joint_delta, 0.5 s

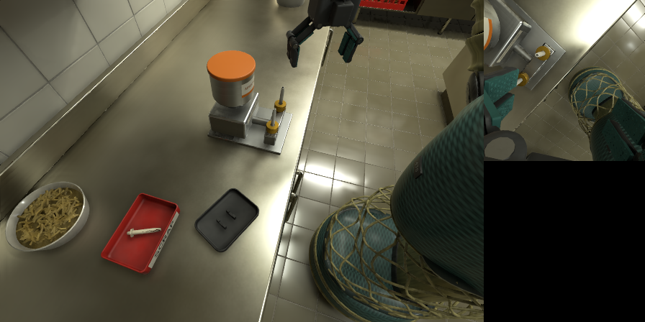R joints 148 35 63 119 135 80 -51, 521 -58 231, 1 0 -100, -87 -50 -1, 112. Torso joints 454. Camera 483 461 536, 24 -51 -83, -92 -39 -2

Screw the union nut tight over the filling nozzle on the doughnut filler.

done
